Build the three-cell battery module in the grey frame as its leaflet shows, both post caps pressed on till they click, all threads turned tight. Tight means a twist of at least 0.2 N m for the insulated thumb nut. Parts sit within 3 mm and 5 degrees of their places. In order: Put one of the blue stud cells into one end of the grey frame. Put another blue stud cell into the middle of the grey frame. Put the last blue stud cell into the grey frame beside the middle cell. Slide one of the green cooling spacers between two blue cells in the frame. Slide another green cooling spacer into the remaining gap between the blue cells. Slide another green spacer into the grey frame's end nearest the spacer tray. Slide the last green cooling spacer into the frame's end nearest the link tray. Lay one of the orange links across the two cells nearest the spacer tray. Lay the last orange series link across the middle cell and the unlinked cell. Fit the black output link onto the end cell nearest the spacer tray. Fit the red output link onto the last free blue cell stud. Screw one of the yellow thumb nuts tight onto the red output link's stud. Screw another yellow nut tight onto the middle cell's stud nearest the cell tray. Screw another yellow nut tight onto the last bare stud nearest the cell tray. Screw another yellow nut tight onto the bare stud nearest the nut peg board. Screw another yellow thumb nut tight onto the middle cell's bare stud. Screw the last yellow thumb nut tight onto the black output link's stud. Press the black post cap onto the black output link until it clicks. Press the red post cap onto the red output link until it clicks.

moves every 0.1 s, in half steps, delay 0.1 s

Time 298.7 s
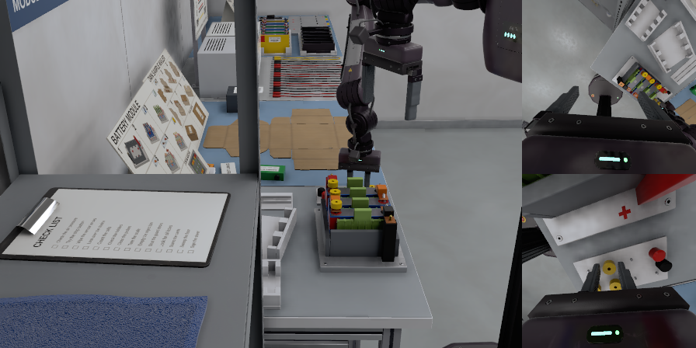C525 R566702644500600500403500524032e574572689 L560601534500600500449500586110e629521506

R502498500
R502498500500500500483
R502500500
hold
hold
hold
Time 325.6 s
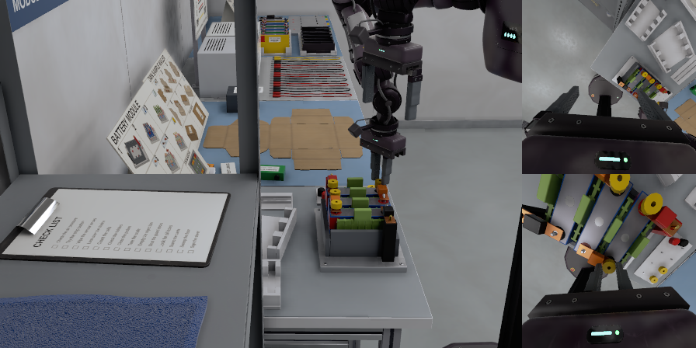C525 R573673605500600500452500588024e562576672 L560601534500600500449500586110e629521506

R504498498500616500500
R504498498500616500500
R504498498500614500500
R504498498500614500500e500504498
R504498498500616500500
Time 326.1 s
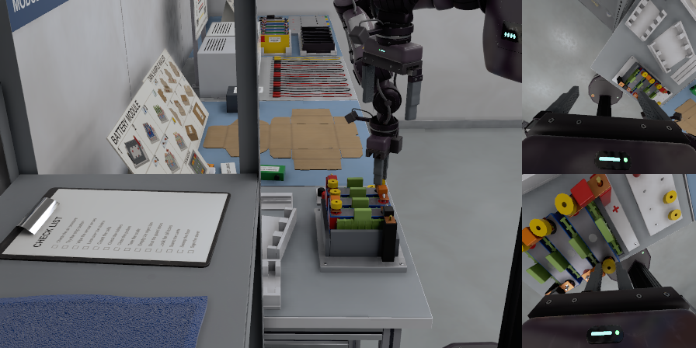C525 R573673605500600500557500582024e564578674 L560601534500600500449500586110e629521506

R504498496500614500500
R504498496500614500500
R504498498500614500500
R504498498500616500500e502506502
R504498498500616500500
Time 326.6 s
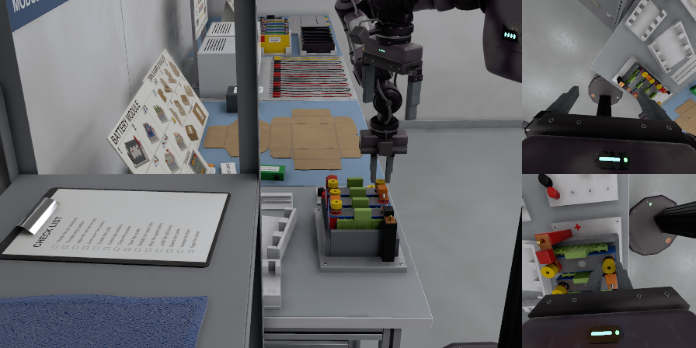C525 R573673605500600500597500474024e565580674 L560601534500600500449500586110e629521506

R504498498500614500500
R502498498500610500510
R502498498500590500508e500502500
R502498498500560502500
R502498498500496502500
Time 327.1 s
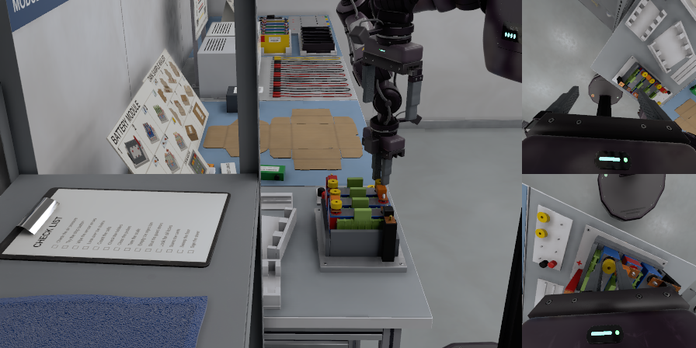C525 R573673605500600500539500408024e566582674 L560601534500600500449500586110e629521506

R502496498500436500500
R502496500500410500500
R504498500500406500500
R504498500500406500500e494492495
R502498500500406500500
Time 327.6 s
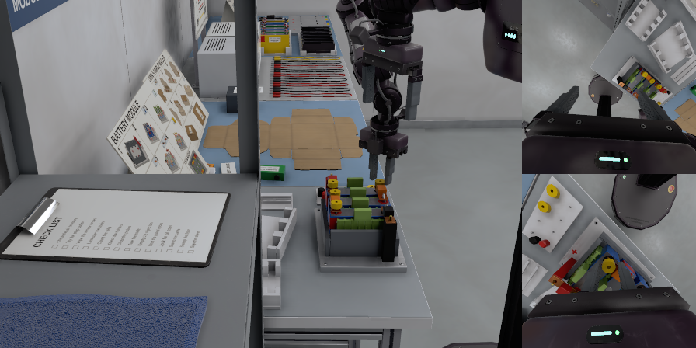C525 R573673605500600500579500438032e565581674 L560601534500600500449500586110e629521506

R502498500500408500500
R504498500500410500500
R504498498500426500500
R502500498500448500500e495494493
R502506500500472500500
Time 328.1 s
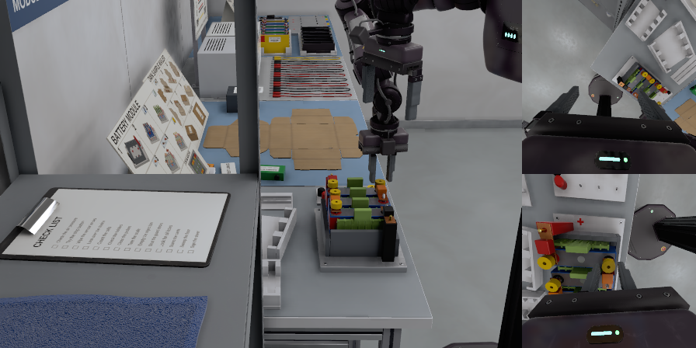C525 R573673605500600500598500522032e564579674 L560601534500600500449500586110e629521506

R502510500
R504508500
R502506498500502502483
hold
R504500500500500500500
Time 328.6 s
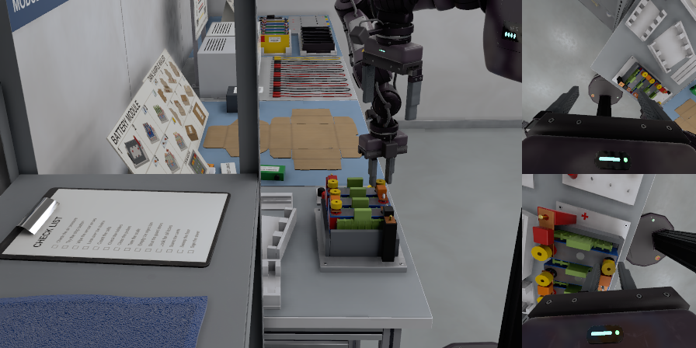C525 R573675605500600500596500529032e564579673 L560601534500600500449500586110e629521506

hold
hold
hold
R504498500500504500500
R504498498500524500500
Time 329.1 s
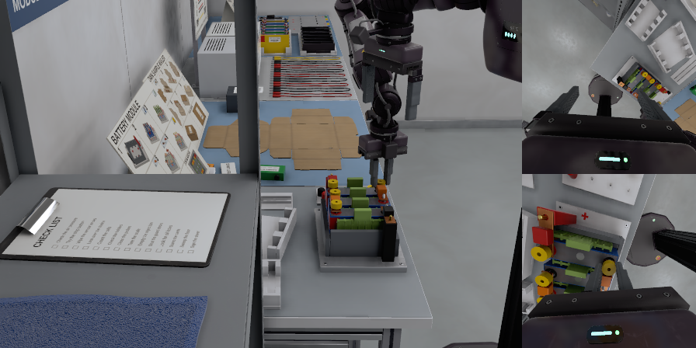C525 R573675605500600500596500529025e564580674 L560601534500600500449500586110e629521506

R504498498500542500500
R504498498500546500500
R504498498500540500500
R504498500500528500500
R504498500500518500500
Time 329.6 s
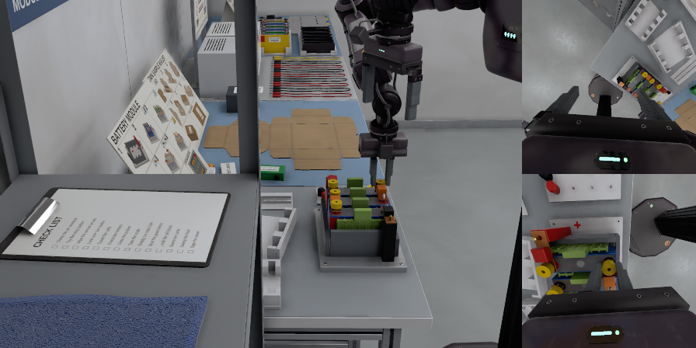C525 R573675605500600500600500498025e565580674 L560601534500600500449500586110e629521506

R504498500500510500500
hold
hold
R504498500500522500500
R504498500500540500500
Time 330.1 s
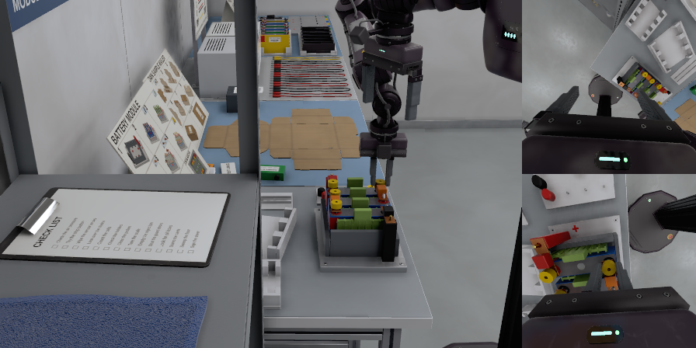C525 R573675605500600500599500489025e565581674 L560601534500600500449500586110e629521506

R504498498500538500500
R504498498500526500500
R504498498500514500500
hold
R504498500
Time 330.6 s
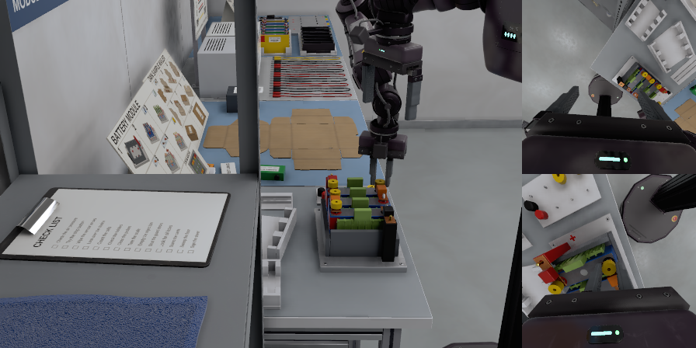C525 R573675605500600499594500465025e565581674 L560601534500600500449500586110e629521506

hold
R504498500502500500510
R504498500502500500507
hold
R504498500500500500500
R502498498500492500500
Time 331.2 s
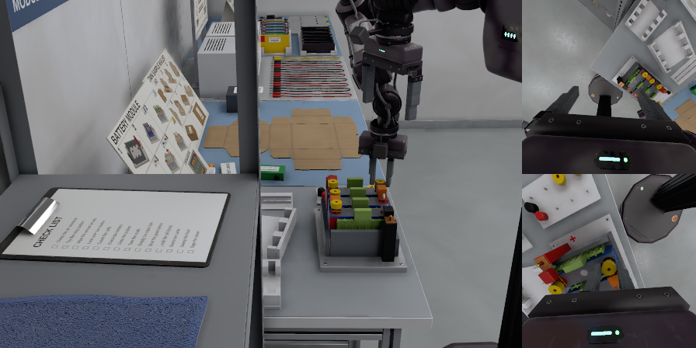C525 R573675605500600500593500464035e565581674 L560601534500600500449500586110e629521506

R502500498500452500500e493492493
R502500498500412500500
R500498500500412500500
R502498500500436500483
R504498500500466500500
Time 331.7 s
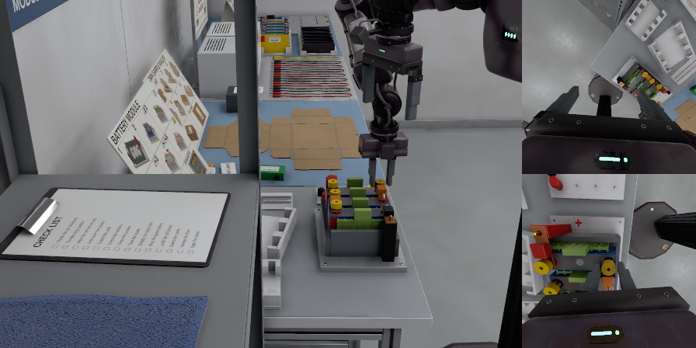C525 R573676605500600500599500515032e564580673 L560601534500600500449500586110e629521506

hold
hold
R504498498500502500500
R504498498500520500500
R504498498500542500500
